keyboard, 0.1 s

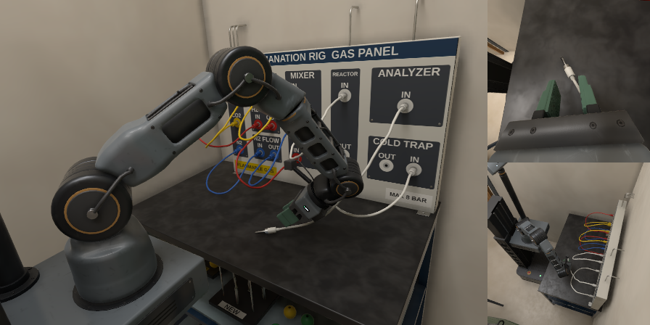R 74 418 697, -67 65 35, 46 -1 89, 32. Base. Camera 485, -3 35 94, 100 10 0

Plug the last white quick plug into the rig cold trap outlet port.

> a6 f3 w3
